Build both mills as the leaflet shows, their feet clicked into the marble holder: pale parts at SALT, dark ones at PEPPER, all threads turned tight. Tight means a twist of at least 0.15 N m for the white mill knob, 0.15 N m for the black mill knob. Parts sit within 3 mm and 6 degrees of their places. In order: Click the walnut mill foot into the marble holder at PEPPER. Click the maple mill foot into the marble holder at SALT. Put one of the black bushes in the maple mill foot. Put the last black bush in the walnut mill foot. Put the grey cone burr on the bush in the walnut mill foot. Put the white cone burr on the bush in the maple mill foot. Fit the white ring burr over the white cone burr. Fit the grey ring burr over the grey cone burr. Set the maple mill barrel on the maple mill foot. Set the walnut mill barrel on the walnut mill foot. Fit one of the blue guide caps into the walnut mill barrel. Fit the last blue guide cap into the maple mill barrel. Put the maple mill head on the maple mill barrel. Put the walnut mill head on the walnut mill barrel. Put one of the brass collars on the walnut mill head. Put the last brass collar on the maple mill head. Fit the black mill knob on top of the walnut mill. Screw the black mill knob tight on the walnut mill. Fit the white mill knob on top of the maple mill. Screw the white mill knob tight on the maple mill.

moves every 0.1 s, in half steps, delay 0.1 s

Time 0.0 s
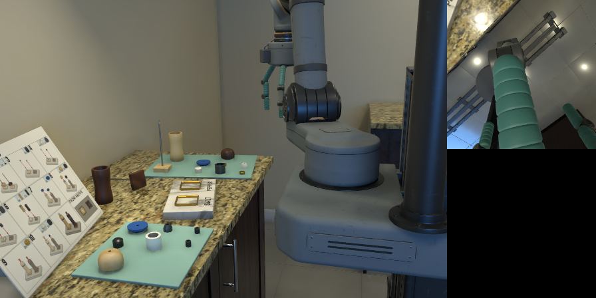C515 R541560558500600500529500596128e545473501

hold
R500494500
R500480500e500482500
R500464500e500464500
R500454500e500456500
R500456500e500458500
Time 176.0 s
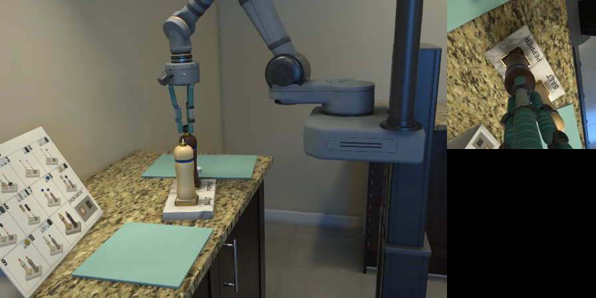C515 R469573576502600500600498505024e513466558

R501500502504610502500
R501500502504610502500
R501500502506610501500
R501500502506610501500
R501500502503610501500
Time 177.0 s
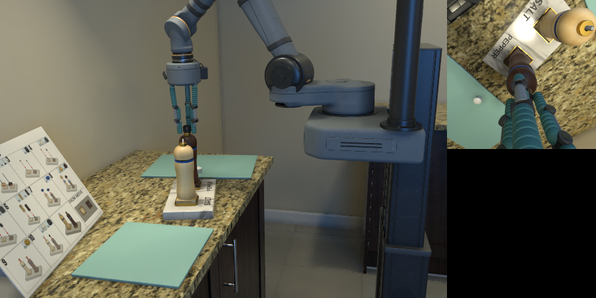C515 R469573576500600501488501401036e512467552

R499500498501452497500
R500500500501412497500
R500500500499392498500e506494517
R500500500499390498500
R501500502499390498500
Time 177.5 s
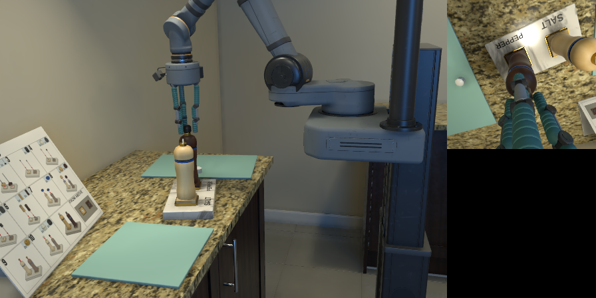C515 R469573576501600501541501409035e512466554

R500500500497390499500
R499500498497390499500
R500500500499390498500
R501500502499390498500
R500500500499390498500
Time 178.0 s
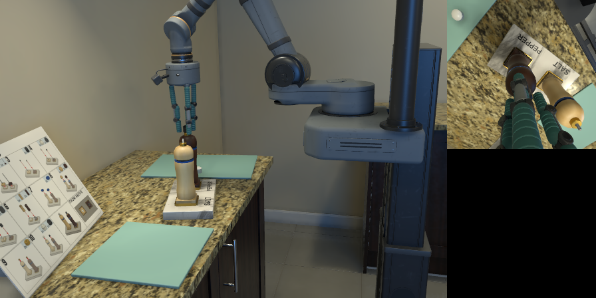C515 R469573576501600501599499489035e513465557

R500500500499390498500
R500500500499390498500
R500500500499390498500
R500500500499390498500
R500500500499390498500
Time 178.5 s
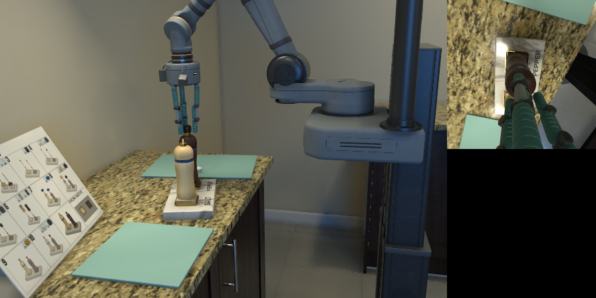C515 R469573576501600502560498580035e515465560

R500500500498390497500
R500500500498390497500
R500500500499390498500
R500500500499390498500
R500500500499390498500
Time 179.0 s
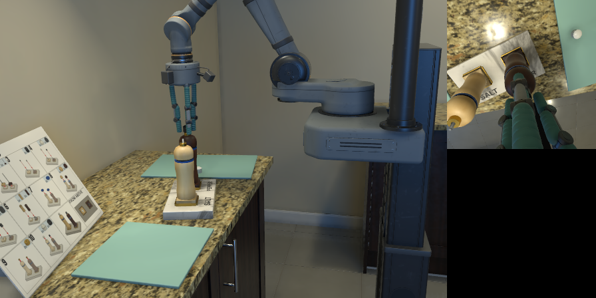C515 R469573576501600501462499592035e516465564

R498500501499390498500
R500500500499390498500
R500500500499390498500
R500500500499396498479
R500500500499430498500
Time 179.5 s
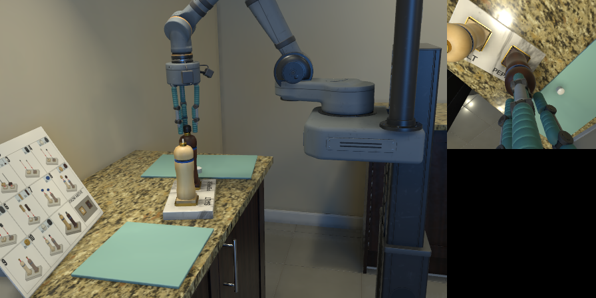C515 R469573576501600501401500514035e517466567

R500500500500470500500
R499500498500492500500
hold
hold
hold
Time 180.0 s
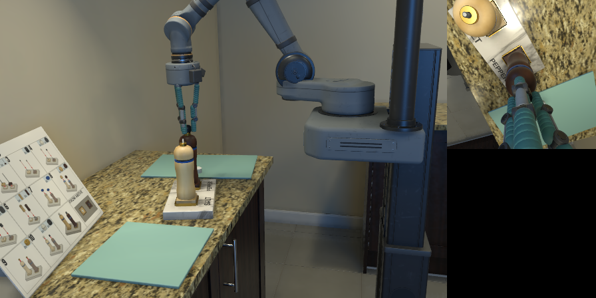C515 R469573576501600501402501481025e517466567

hold
R499500503501546502500
R499500503501592502500
R498500501501608502500
R498500501501610502500
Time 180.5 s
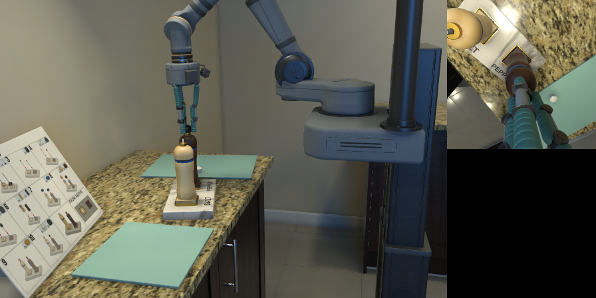C515 R469573576501600501401501515024e516466567

R499500503502612503500
R501500502502610503500
R501500502503610501500
R498500501503610501500
R501500502503610501500
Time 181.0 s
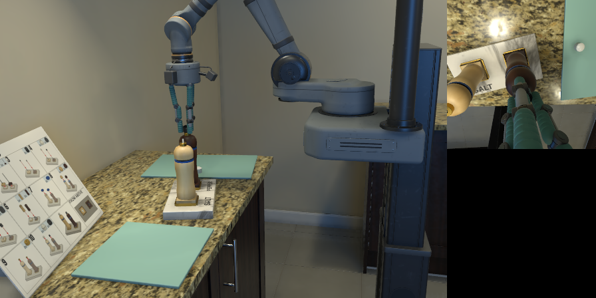C515 R469573576501600500462500593024e515466564

R501500502503610501500
R501500502503610501500
R500500500503610501500
R500500500503610501500
R500500500503610501500
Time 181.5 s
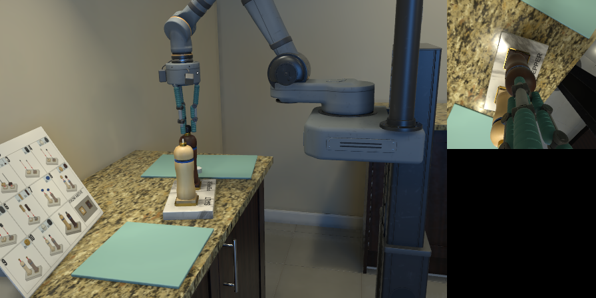C515 R469573576501600500561500580024e514465561

R500500500503610501500
R501500502503610501500
R501500502503610501500
R500500500503610501500
R500500500503612501500
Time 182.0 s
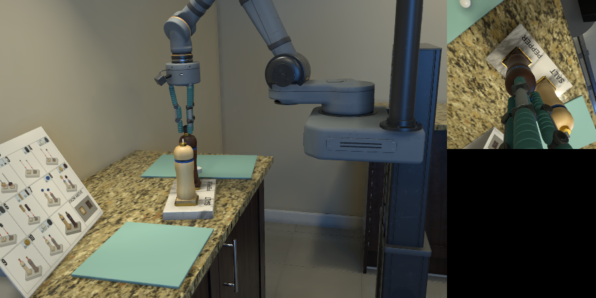C515 R469573576501600500599499489024e513466558

R500500500501612502500
R500500500502610503500
R500500500504610502500
R500500500501610502500
R500500500501602502511
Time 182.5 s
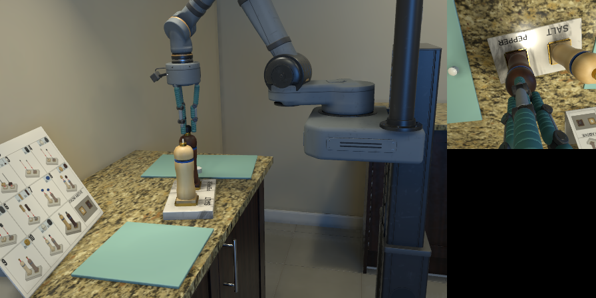C515 R469573576501600501541500409024e512466554

R500500500501564502500
R500500500501524502500
hold
R500500500500492500500
R500500500499454498500
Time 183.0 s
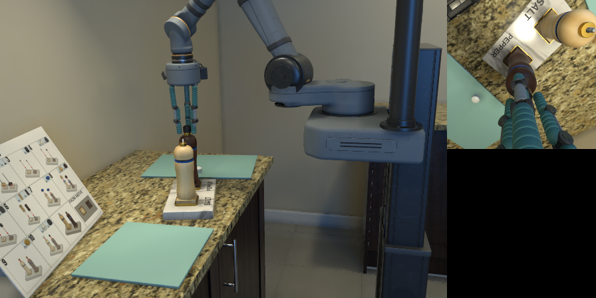C515 R469573576500600501492501400035e512466552

R500500500499412498500
R500500500499392498500
R500500500499390498500
R500500500500390500500
R500500500500390500500
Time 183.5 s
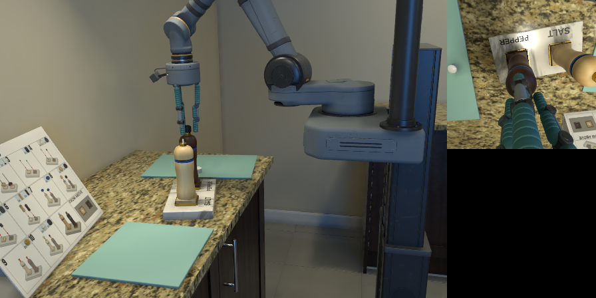C515 R469573576501600501562500422035e512466555

R500500500499388498500
R500500500498388497500
R500500500499390498500
R498500501499390498500
R500500500499390498500
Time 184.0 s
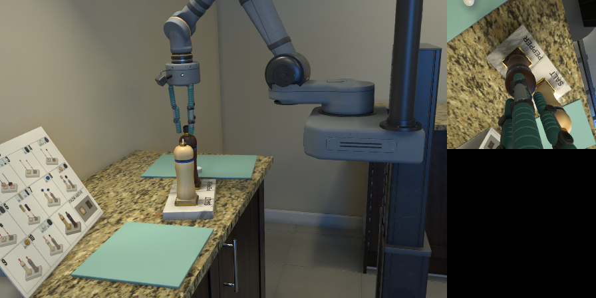C515 R469573576501600502599499514035e514465558

R500500500499390498500
R500500500499390498500
R500500500499392498500
R500500500499390498500
R500500500498390497500
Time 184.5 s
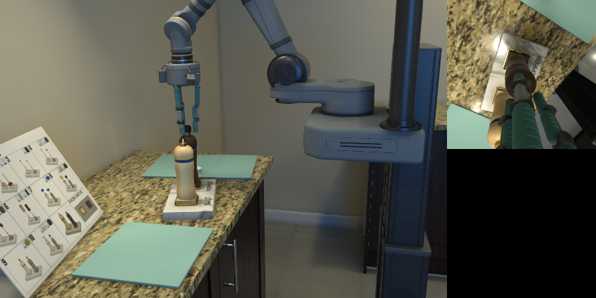C515 R469573576500600502539498592035e515465561

R500500500498390497500
R500500500499390498500
R500500500499390498500
R500500500499396498479
R498500501499432498500
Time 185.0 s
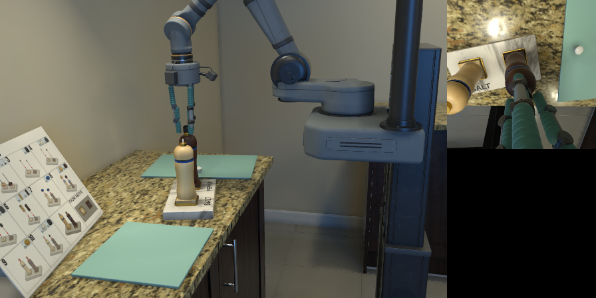C515 R469573576501600501440499580035e516466564

R498500501500470500500
R500500500500490500500
hold
hold
R498500501501548502500
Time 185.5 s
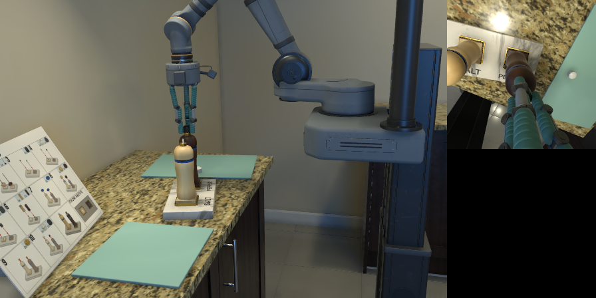C515 R469573576501600501417500556025e516466565

R498500501501594502500
R498500501501610502500
R498500501502610503500
R498500501502610503500
R499500503502610503500
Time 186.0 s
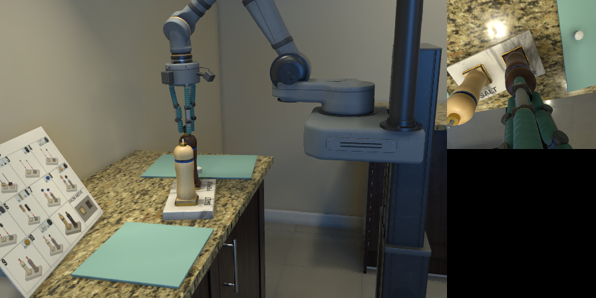C515 R469573576501600501478500598024e515466563

R499500503502610503500
R499500503504610502500
R499500503504610502500
R501500502504610502500
R501500502504610502500
